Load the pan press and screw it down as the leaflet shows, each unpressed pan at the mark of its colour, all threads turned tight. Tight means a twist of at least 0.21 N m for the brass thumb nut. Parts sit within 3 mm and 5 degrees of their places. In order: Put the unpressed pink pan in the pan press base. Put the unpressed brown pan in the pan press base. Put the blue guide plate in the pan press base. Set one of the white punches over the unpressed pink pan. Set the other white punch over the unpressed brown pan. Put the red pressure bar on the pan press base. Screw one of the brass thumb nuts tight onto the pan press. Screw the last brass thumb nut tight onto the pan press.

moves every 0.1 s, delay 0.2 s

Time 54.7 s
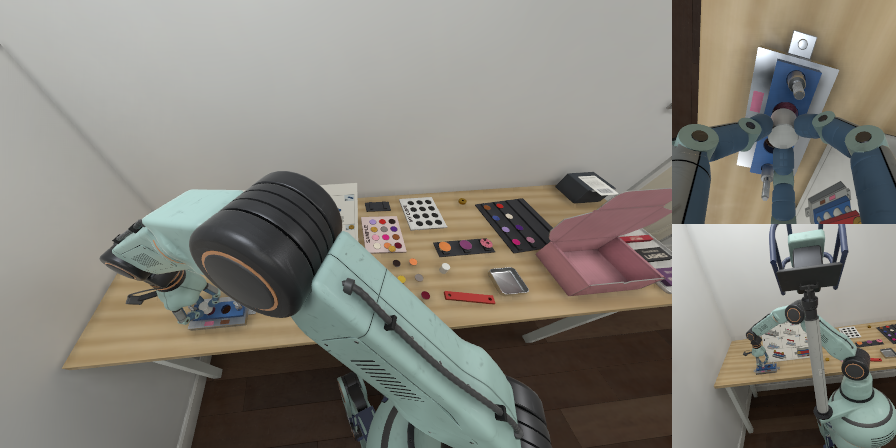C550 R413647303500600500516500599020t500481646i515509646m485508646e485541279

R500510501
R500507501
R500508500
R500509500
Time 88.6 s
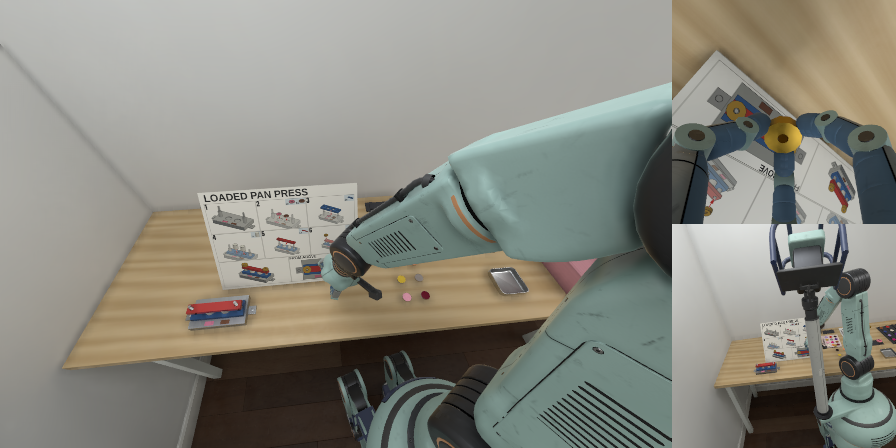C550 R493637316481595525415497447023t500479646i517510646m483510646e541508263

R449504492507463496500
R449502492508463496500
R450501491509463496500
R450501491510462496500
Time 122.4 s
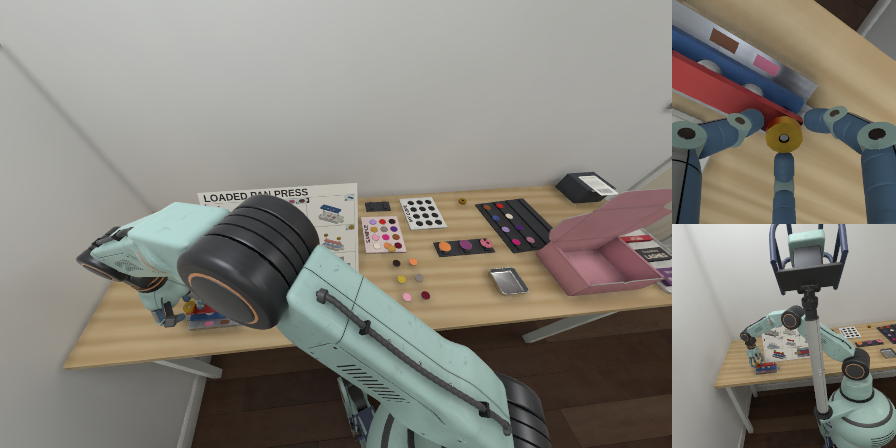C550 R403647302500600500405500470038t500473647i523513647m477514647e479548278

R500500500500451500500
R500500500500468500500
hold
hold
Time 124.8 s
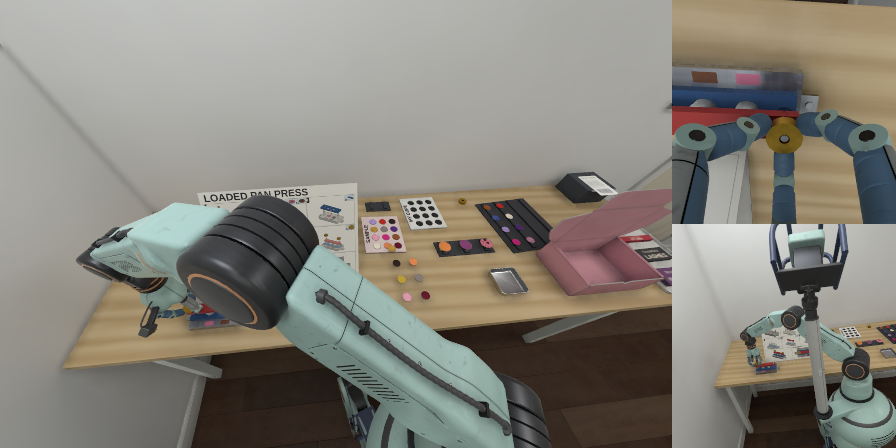C550 R404647302500600500420500560023t500480646i518509646m483510646e479548278

R500500501499544500500
R500500501500528500500
hold
hold
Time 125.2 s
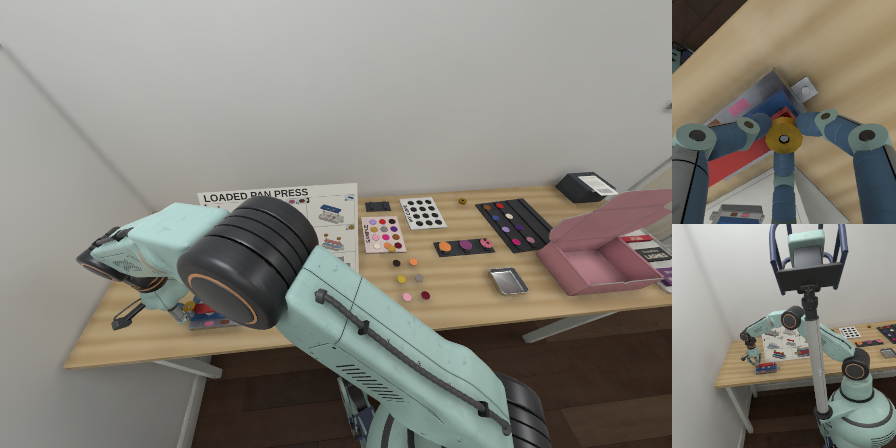C550 R403647303500600500458500591023t500480646i518509646m483510646e479548278

Rt500507497i491498496m507493496
R500500500500504501500t500509496i488497495m509492495
R500500500500523500500t500510496i487496495m510491494
R500500500500540500500i487496494m511491493
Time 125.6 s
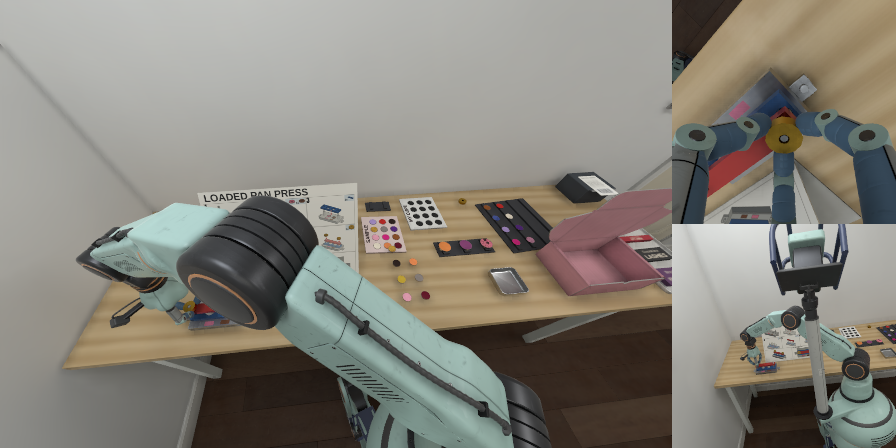C550 R403647302500600500466500594023t500480646i518509646m483509646e479548278

R500500500500531500500
Rt500509496i489497495m509492495
R500500501500502500500
hold
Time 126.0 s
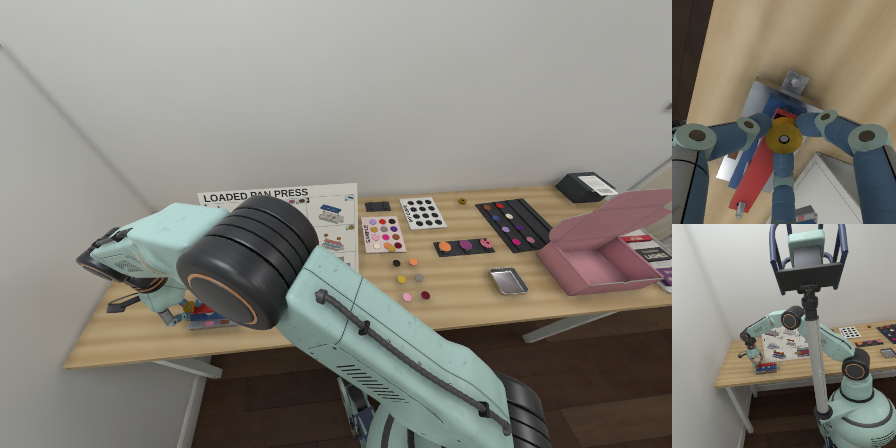C550 R403647302500600500500500600023t500480646i517510646m483509646e479548278

Rt500512495i486495494m513491493
R500499500500501500500t500521489i475488485m525485484
R500499500500505500500t500531480i464481471m536479470
R500500500500521500500t500532479i463481469m537478468
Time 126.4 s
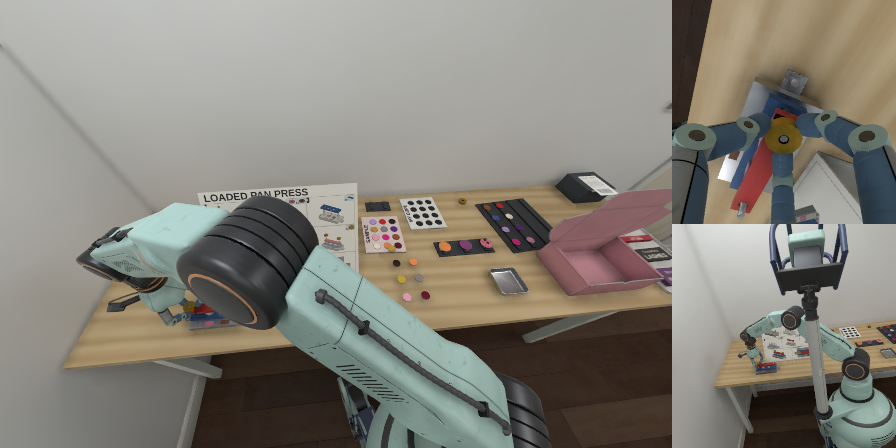C550 R403647302500600500502500600022t500481646i516509646m483509646e479548278

R501499500500536500500
R501499501500526500500
R501499501500510500500m536477468
hold
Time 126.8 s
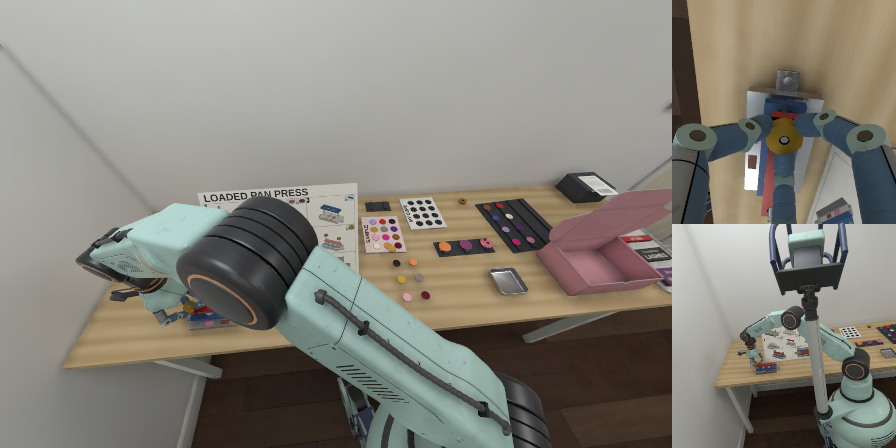C550 R403647302500600500536500593021t500482645i516508645m484510646e479548278

hold
R501499500500518500500
R501499500500534500500
R500499501500525500500t500530481i461486470m534475468
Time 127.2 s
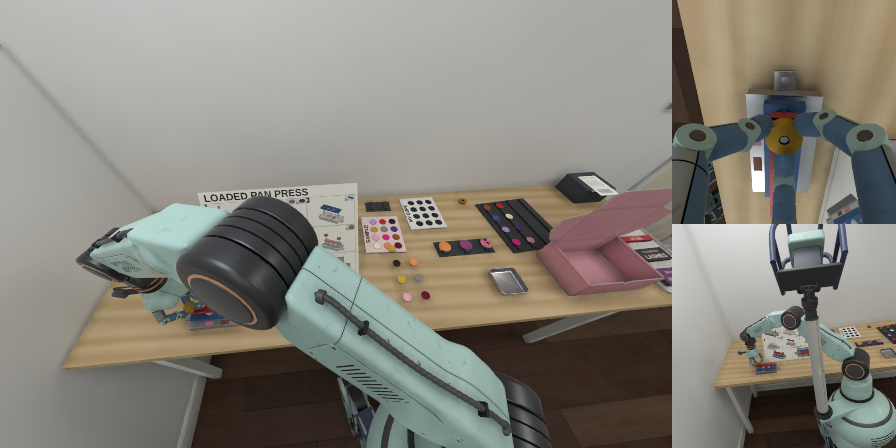C550 R403647302500600500547500588021t500482645i517506645m485511645e479548278

R500498501500509501500i459489469m531472468
Ri458491469m530470468
hold
R500499501500503500500i458492469m530469468
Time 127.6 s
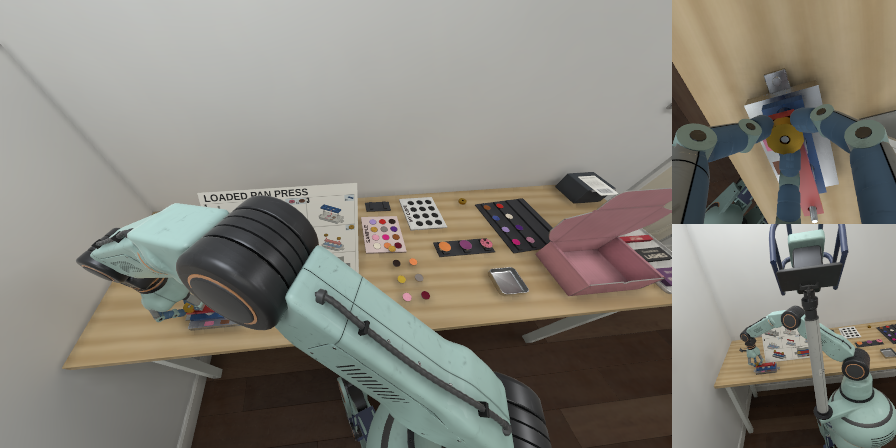C550 R403647302500600500566500576021t500482645i519504645m487513645e479548278

R500499501500518500500
R500498501500532500500
R500498501500524500500t501529481i458493469m530468468
R500499501500510500500
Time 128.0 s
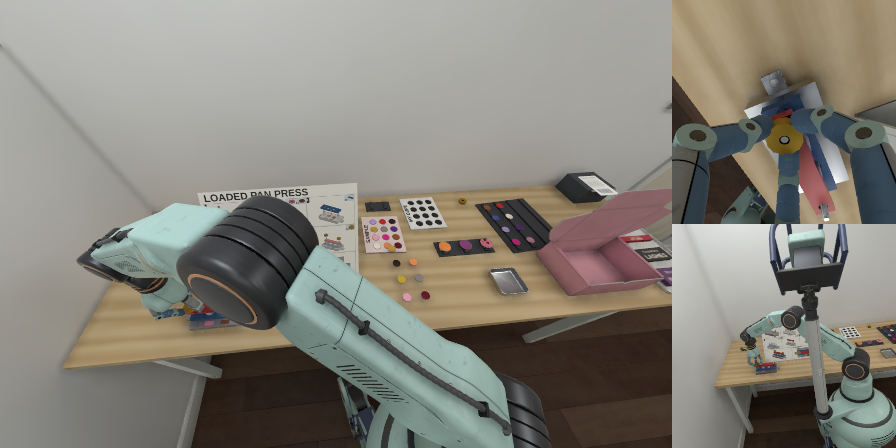C550 R403647302500600500584500554021t500482645i519504645m487513645e479548278

Ri457495470m529467468
hold
R501498500500502500500t501529481i457496470m529466467
R501498500500509500500
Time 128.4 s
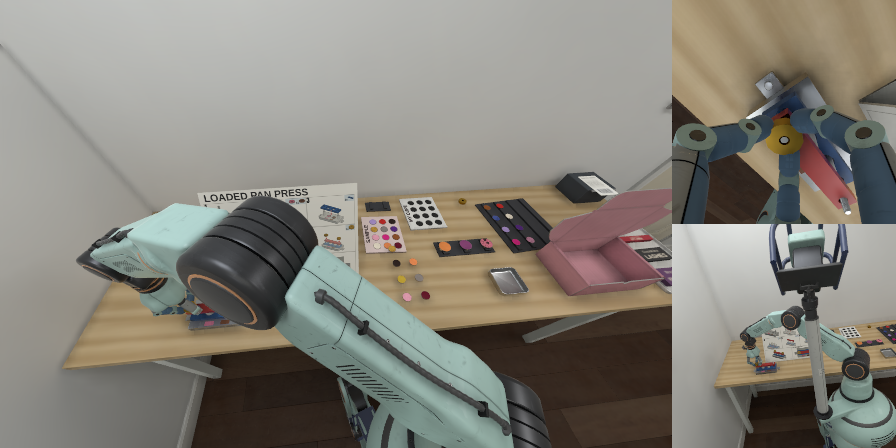C550 R403647303500600500586500551021t500482645i518504645m487513645e479548278

R501499500500514500500t501529481i456497470m528465467
R501499500500511500500
Rt501529482i456498470m528464467
Rt501529481i456499470
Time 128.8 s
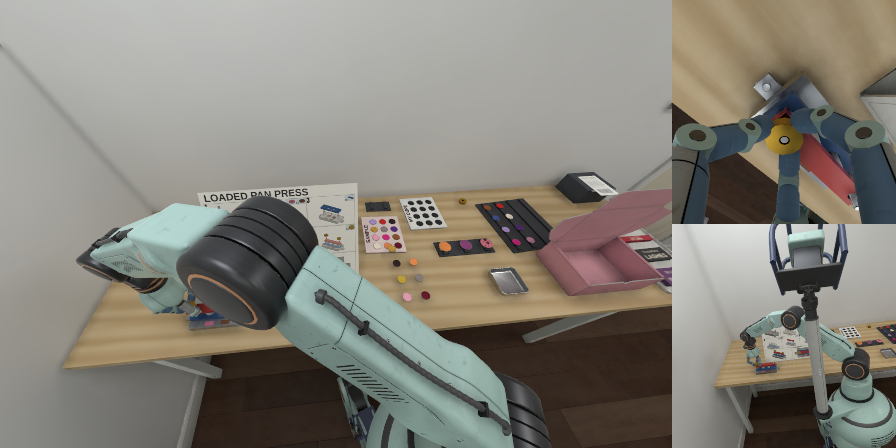C550 R403647302500600500592500539021t500482645i518504645m487513645e479548278

Rt501529481m527463466
Rt501523487i462498477m525469474
Rt500508497i487497495m510491495
Rt500499500i501500500m500501500
Rt500497500i502502500m497501500
R500499501t500496500i503503500m496501500
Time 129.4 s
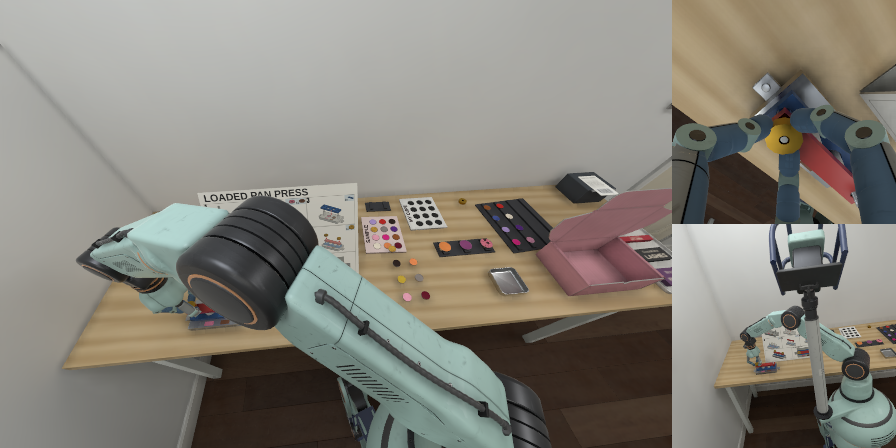C550 R403647302500600500592500539023t500481646i520503645m487514646e479548278

hold
R500500500i501502500
Ri501503500m497500500
Rt500498500i500505500m496499500
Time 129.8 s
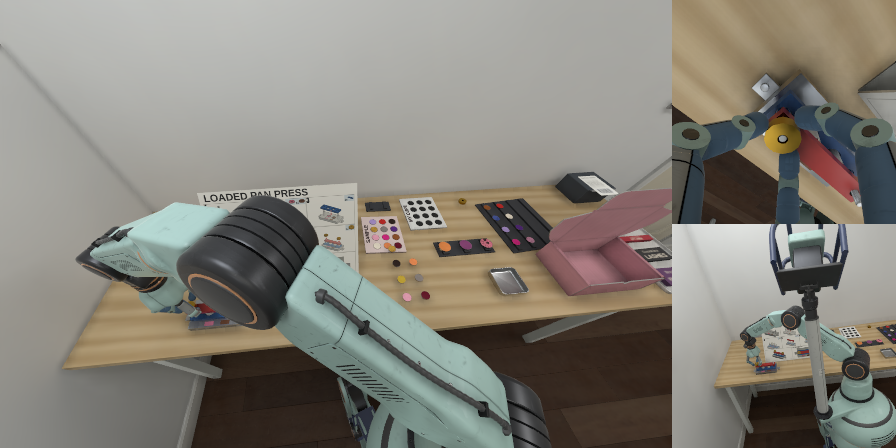C550 R403647303500600500593500538030t500477646i523506645m483515646e479548278

Rt500498501i500505501m495499501
Rt500498501i500504501
Rt500498501i501503501m498499501
Rm499499500
R500499500t500497500i503503500m497501500
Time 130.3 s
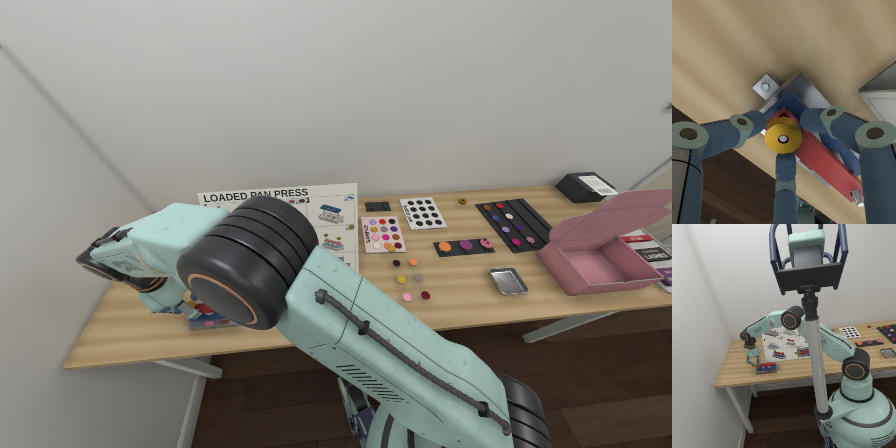C550 R403647303500600500593500538036t500474647i523512646m478514647e479548278

R500494500t500497500i502502500
R501488500
R509484502500498500500
R519484504500495500500
R534487508500487500500
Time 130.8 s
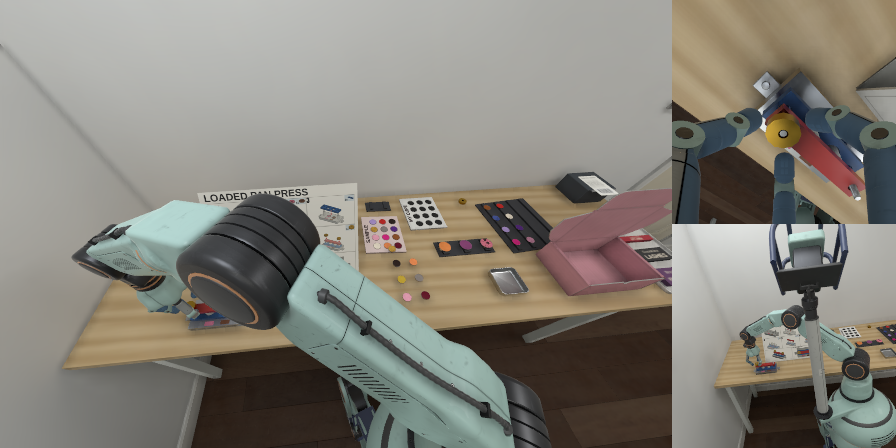C550 R404643303500600500592500538041t500471647i525514646m475515647e481545278

R546490512500479500500
R551493513500476500500
R551494513500474500500
R548495512500473499500
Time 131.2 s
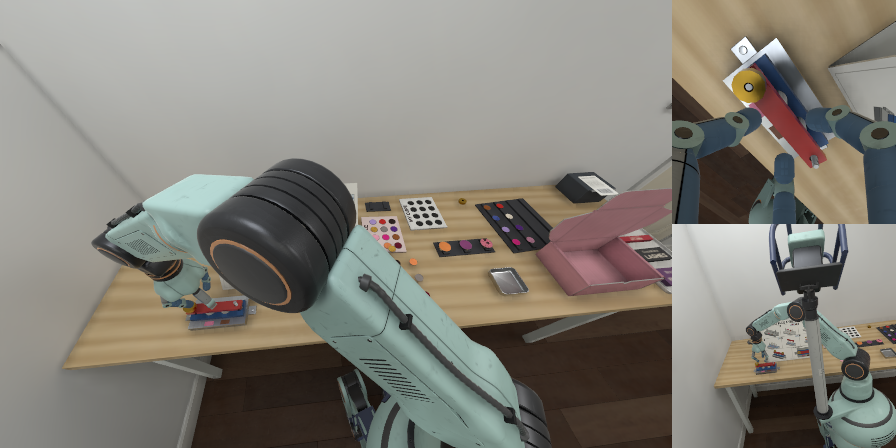C550 R420638307499600500581501558041t500471647i525514646m475515647e494533279

R545495511500473499500
R543495511500473499500
R541496510500474499500
R540496510501473499500
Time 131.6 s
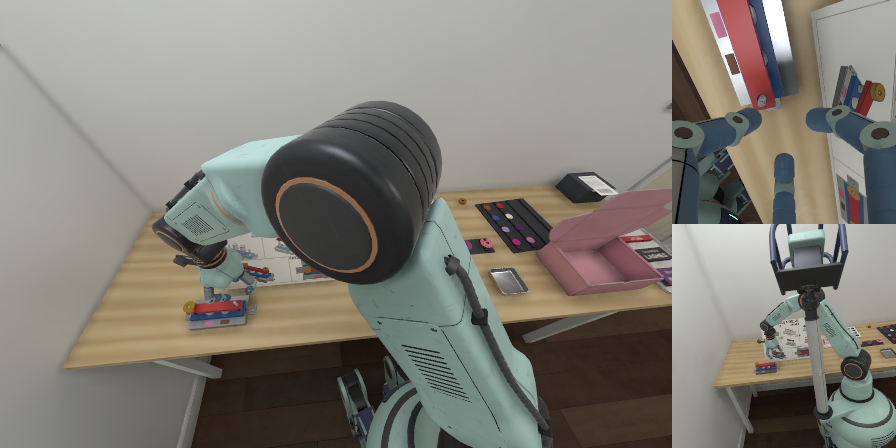C550 R440636311499600500552501585041t500471647i525514646m475515647e507524279

R538495510501473499500
R537495509500474499500
R537496509500474499500
R536496509500474499500
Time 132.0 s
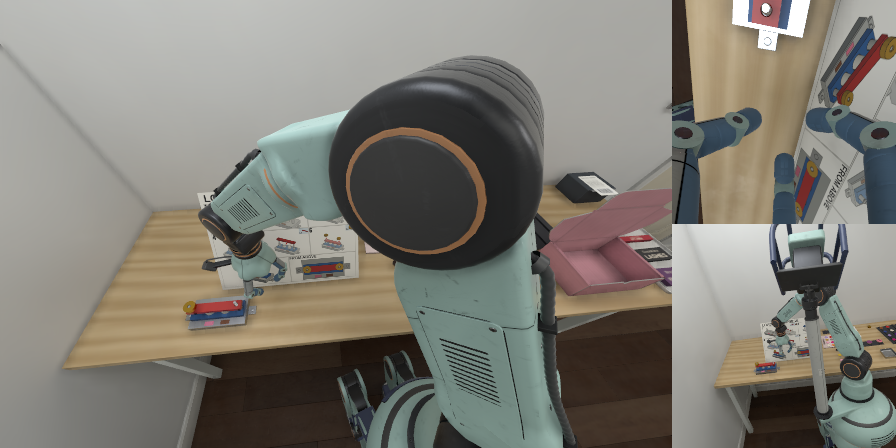C550 R460633316499600500510500600041t500471647i525514646m475515647e518518278

R536496510500473500500
R535496510500474500500
R535496509500474499500
R535496508501474499500
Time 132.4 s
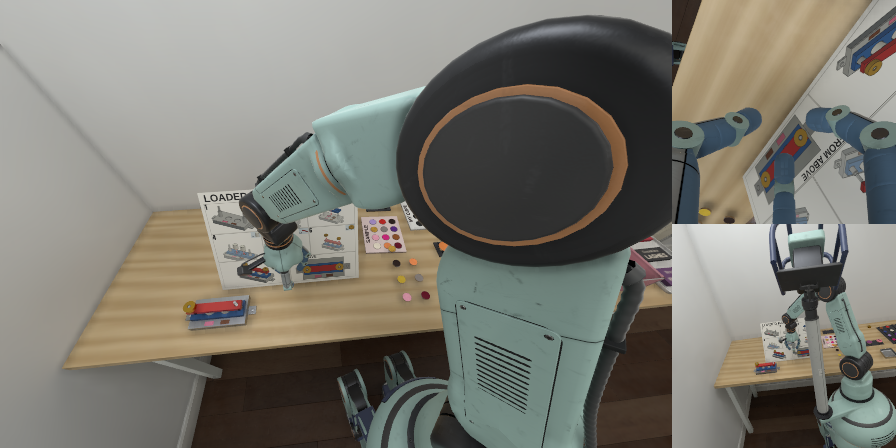C550 R474632320499600500475500597041t500471647i525514646m475515647e527514276

R536496509501473499500
R535496509500473499500
R535497509500473499500
R536497509500473499500
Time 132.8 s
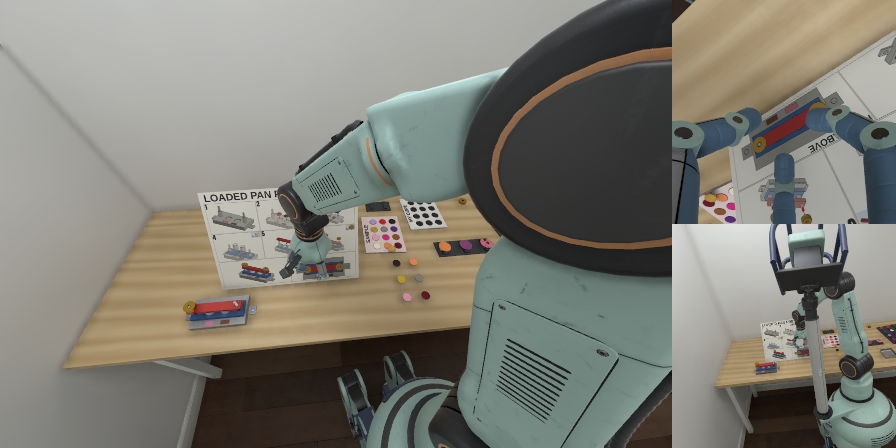C550 R489630323499600500440500580041t500471647i525514646m475515647e534511272

R536496509500473499500
R536496509501473499500
R536496510501473500500
R537497511500473499500
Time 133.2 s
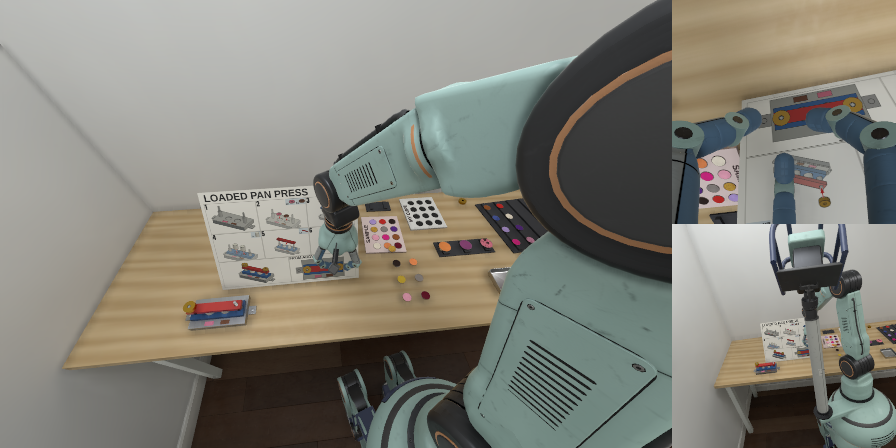C550 R505629327499600499413500550041t500471647i525514646m475515647e539509269

R537498513500473499500
R535499517501473499500
R534500521501474499500
R532504527500474499500
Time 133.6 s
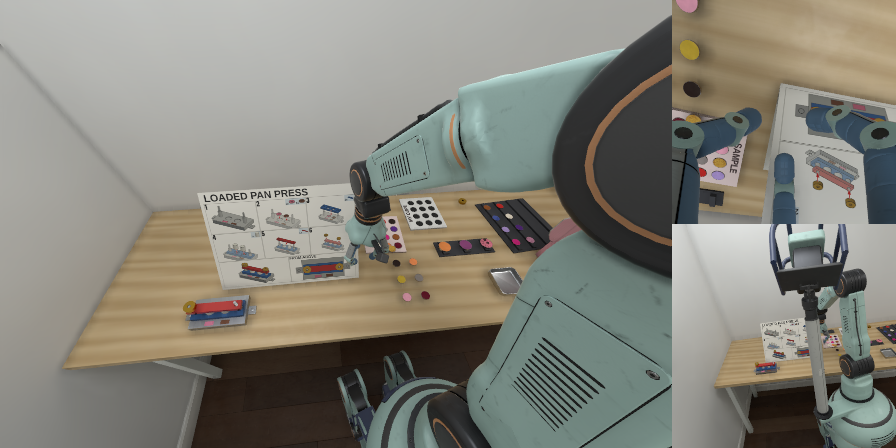C550 R521627332499600500401499512041t500471647i525514646m475515647e542509269

R529507532500473499500
R524510538501473499500
R520513543501474499500
R518515547501474499500
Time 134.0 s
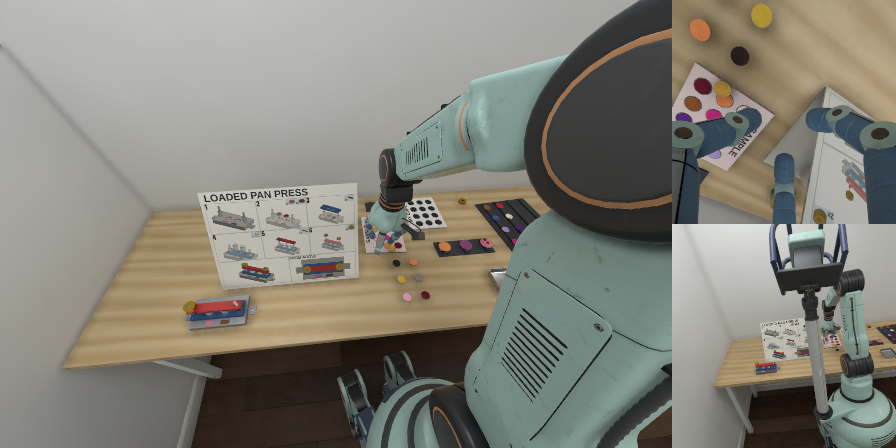C550 R535630347499600500405499468041t500471647i525514646m475515647e542513279

R517516548501476500500
R513513539501483500500
R509509528501490499500
R504504515
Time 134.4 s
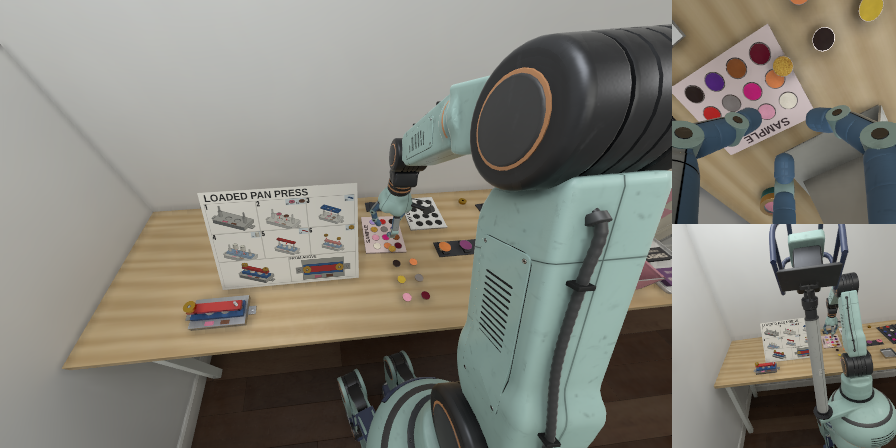C550 R543636366499600499421499439041t500471647i525514646m475515647e543522296

R501501505
R500500500500500500500
hold
hold
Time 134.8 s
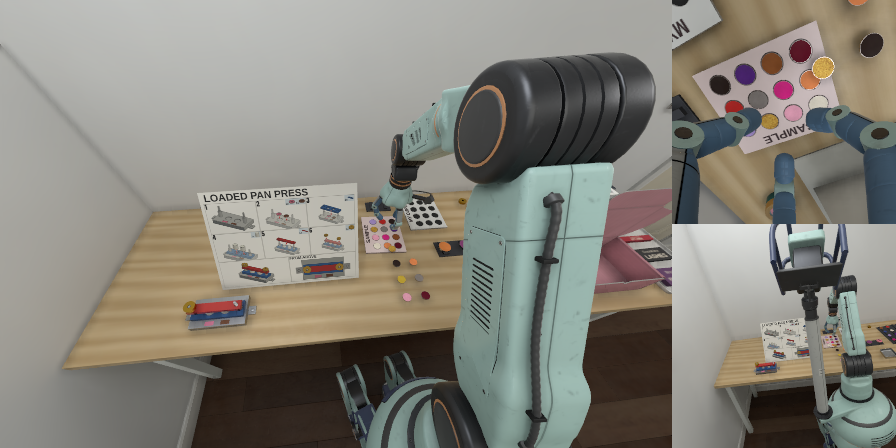C550 R544637370500600500423500436041t500471647i525514646m475515647e544524299

hold
B500496499
B501488499
B502479498
B503473497
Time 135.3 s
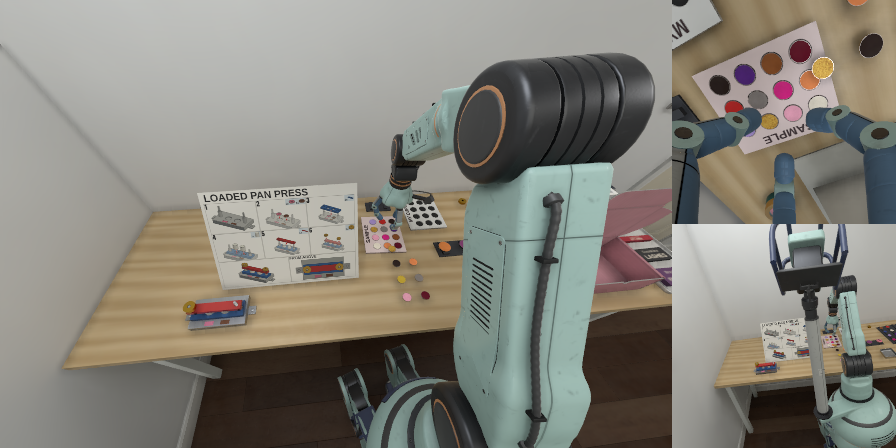C550 R544637370500600500423500436041t500471647i525514646m475515647e545524300

B503470496
B503471497
B503474497
B502479498
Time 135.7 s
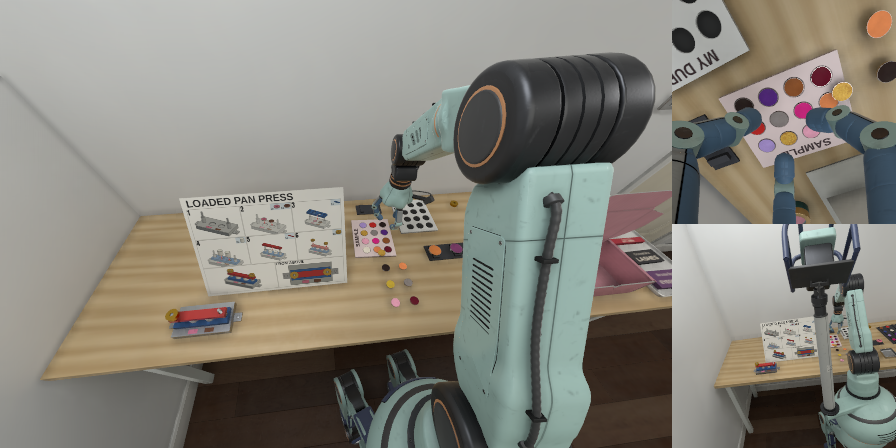C550 R544637370500600500423500436041t500471647i525514646m475515647e545524299

B501486499
hold
hold
hold
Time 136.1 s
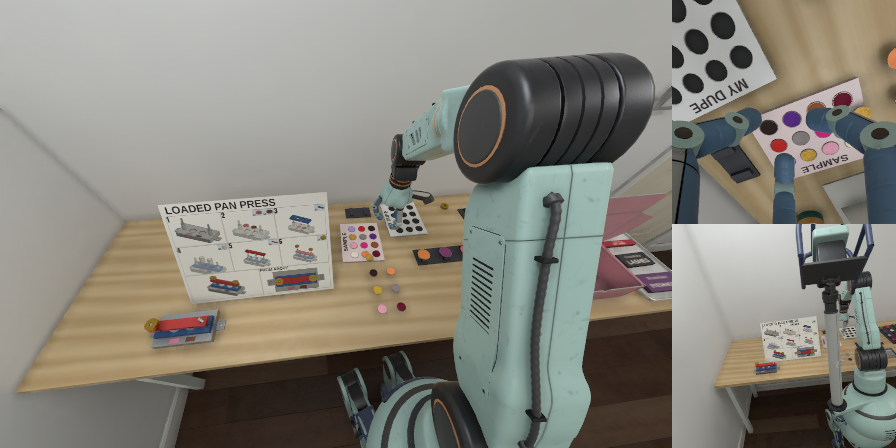C550 R544638370500600500423499436041t500471647i525514646m475515647e543524299

hold
hold
hold
hold
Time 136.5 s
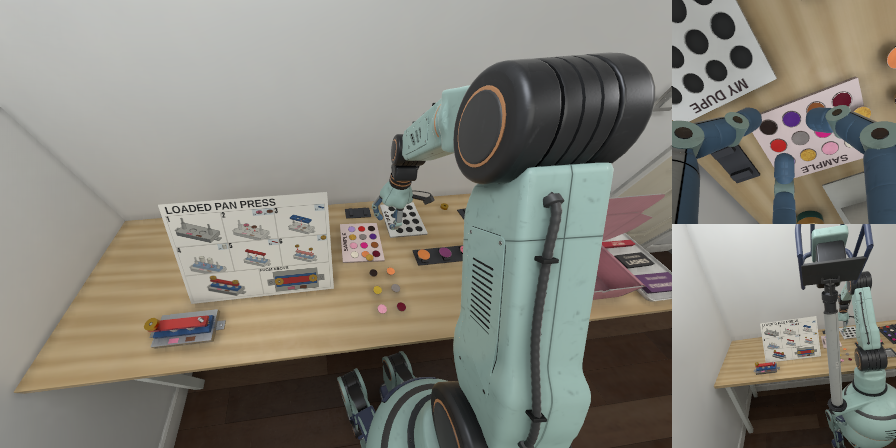C550 R544637370500600500423500436041t500471647i525514646m475515647e544524299

R509500505501500500500
R521500512503500500500
R534501519508499500500
R542501523512498499500
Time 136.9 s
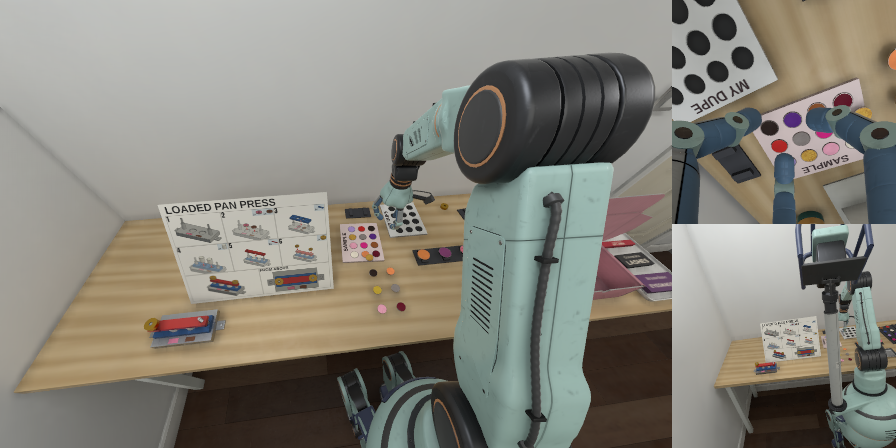C550 R547637371500600501423500436041t500471647i525514646m475515647e545524300

R546501525514497497500
R546501525515497496500
R546501526514498495500
R548502526511498495500
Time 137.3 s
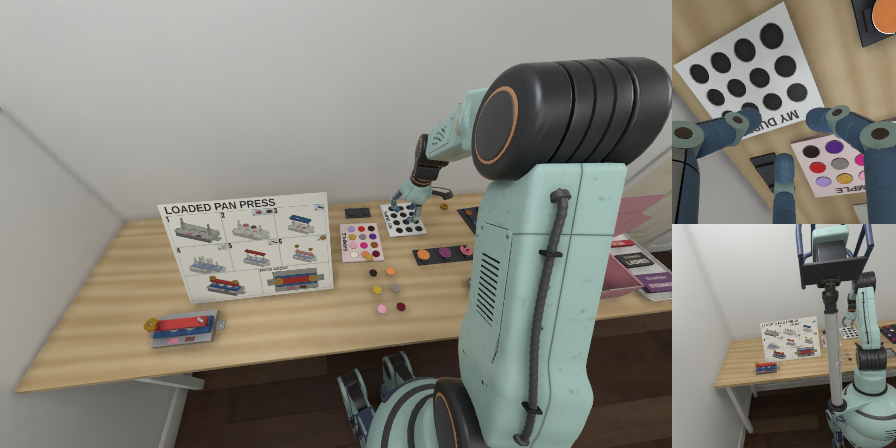C550 R567638383502598520426515434041t500471647i525514646m475515647e552525301

R547501527502497497500
R548502529493497498500
R546505529488497500500
R546509528486498502500
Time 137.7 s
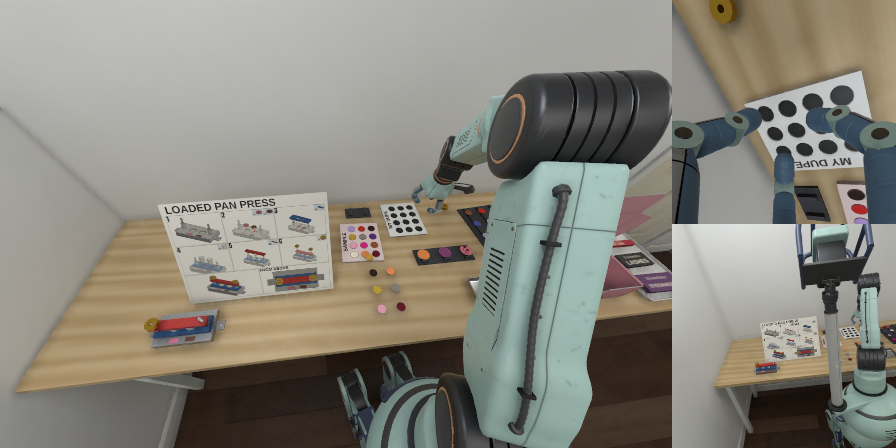C550 R588639395505597524430521432041t500471647i525514646m475515647e560533309

R542517525487498502500
R537525523488498502500
R525526516492498502500
R515524510496499501500
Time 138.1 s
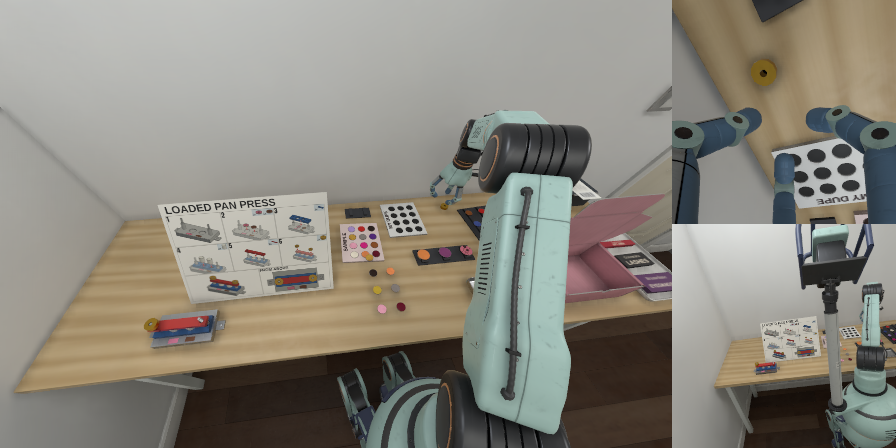C550 R604644404502600506431506427042t500471647i525514646m475515647e574559324

R506513504
R502505501
hold
hold
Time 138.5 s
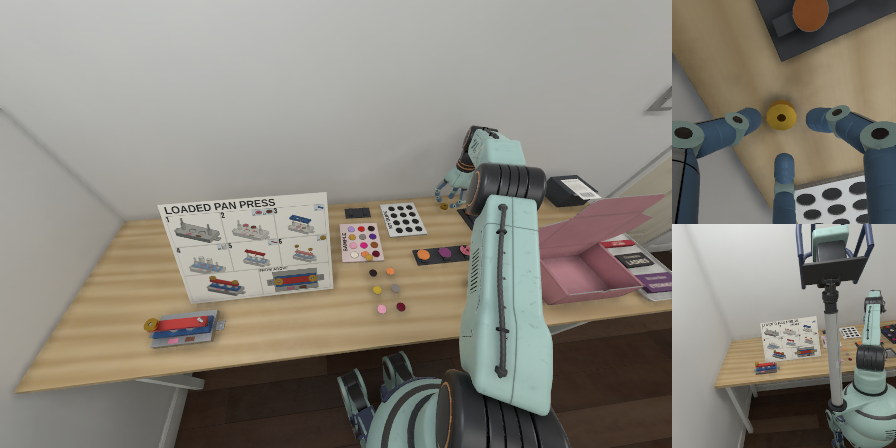C550 R610652407500600500432500426042t500471647i525514646m475515647e578571328

hold
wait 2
R499499501
hold
hold
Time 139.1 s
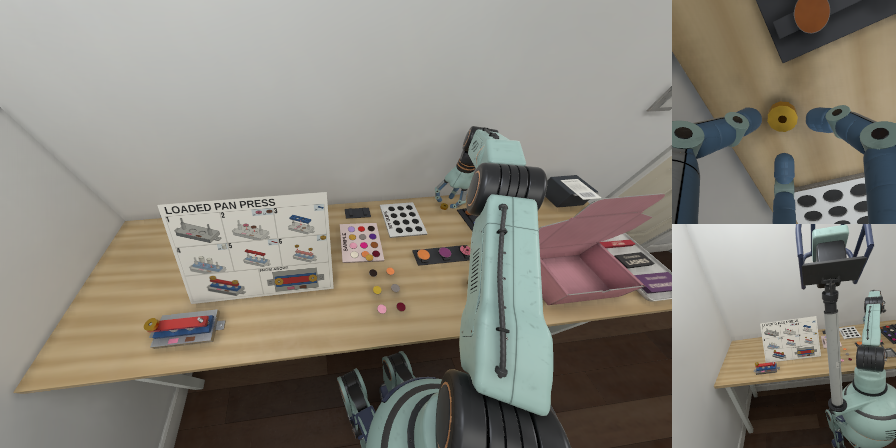C550 R610652407500600500432500426042t500471647i525514646m475515647e578570328

hold
R500506501500500501500
R500512501
R501517500
R500516500
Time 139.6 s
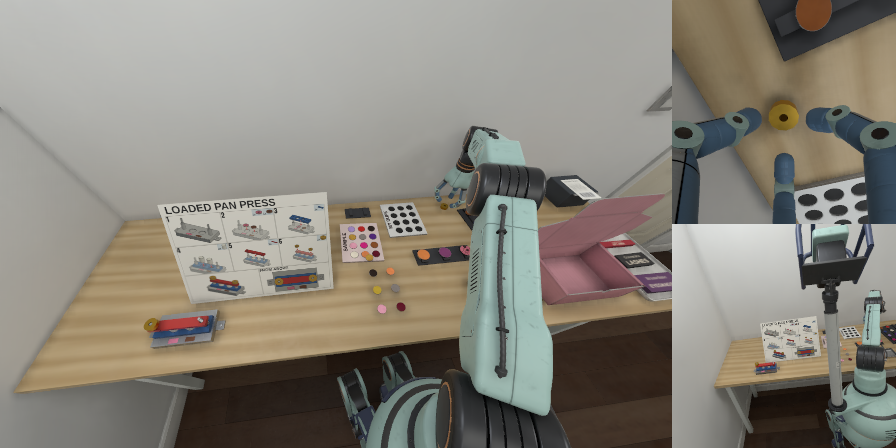C550 R610654408500600500432500426042t500471647i525514646m475515647e578572329

R500513500
R500509500
R500505501
hold
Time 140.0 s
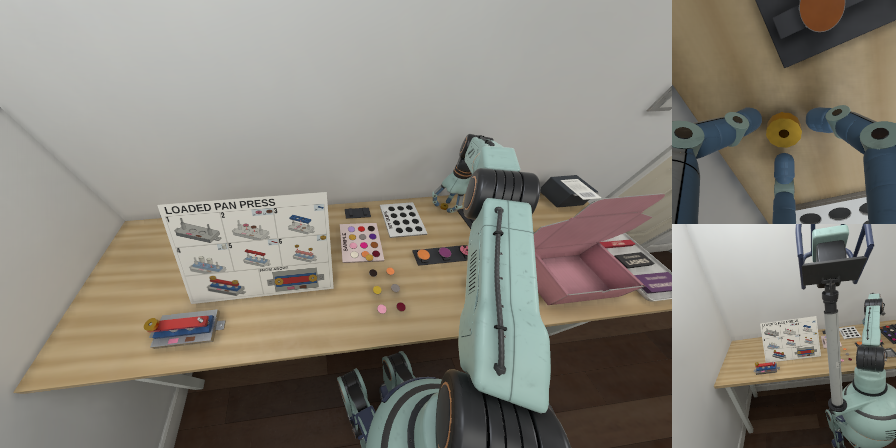C550 R610660407500600500432500426042t500471647i525514646m475515647e578575329

hold
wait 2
Rt500511500i490495500m510494500
Rt500503499i496498499m504497499
Rt500504500i497498500m503498500
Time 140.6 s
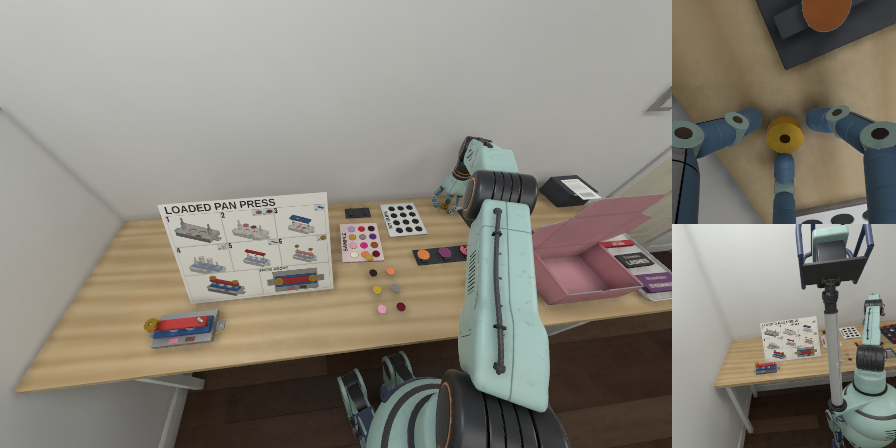C550 R610661408500600500432500426039t500473647i524514647m476514647e578576330

Rt500505500i496497500m505497500
Rt500504500i497498500m504498500
Rt500505500i496498500m504497500
Rt500502499i497499499m503498498
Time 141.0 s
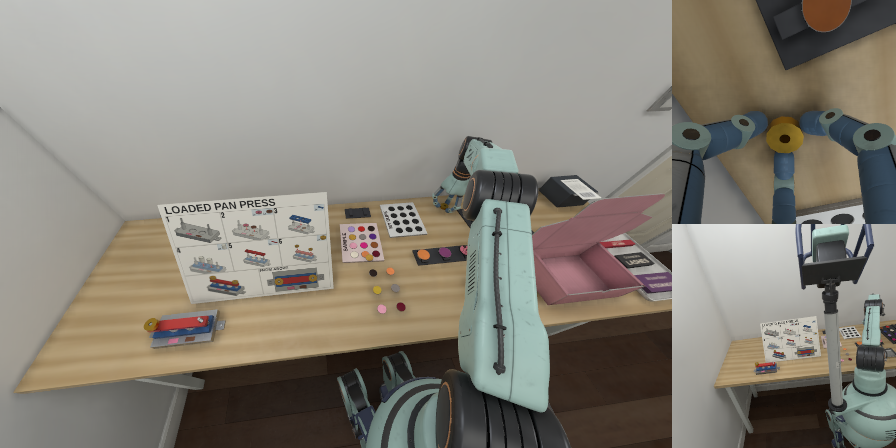C550 R610661408500600500432500426027t500479647i519511647m481511647e578575330

Rt500505498i493496497m507496497
Rt500508496i489494494m511494494
Rt500509496m512494494
R500495499
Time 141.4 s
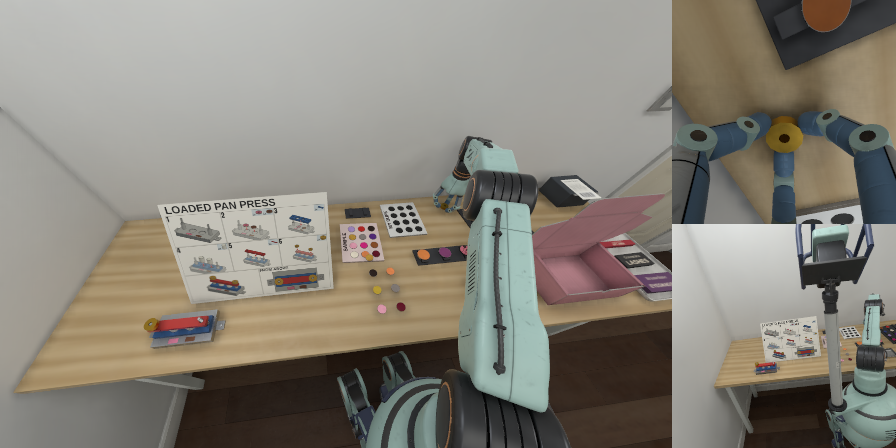C550 R610661408500600500432500426025t500480647i518510647m482510647e578576330

R499487498m511494495
R493477494
R484468487
R476463480
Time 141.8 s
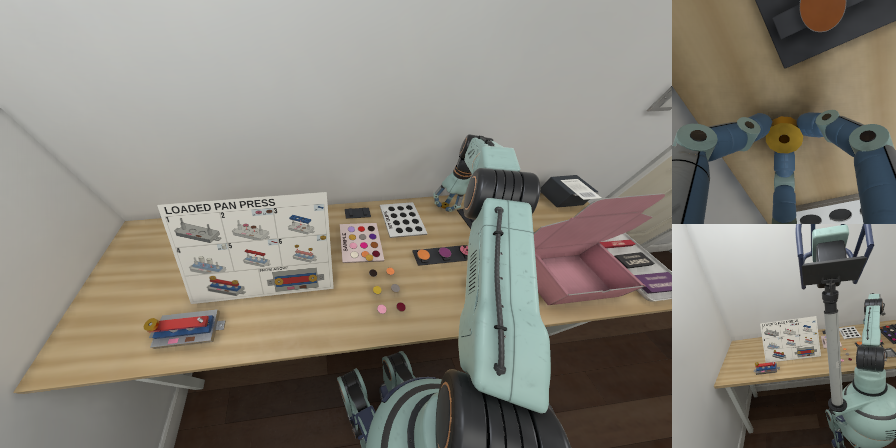C550 R609657407500600500432500426024t500481646i518510646m483510646e577570328

R470462476
R466464473
R463468471
R461473470
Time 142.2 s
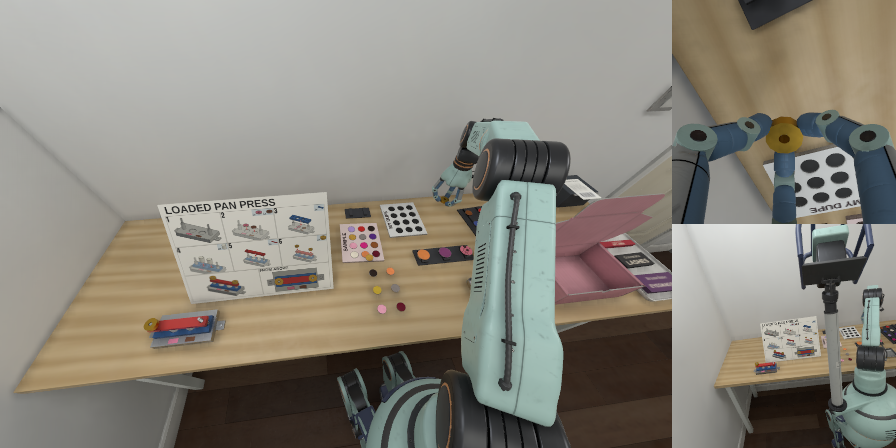C550 R596640397500600501432501426024t500481646i518510646m483510646e568547319

R459478469
R458484468
R456490467
R455496467
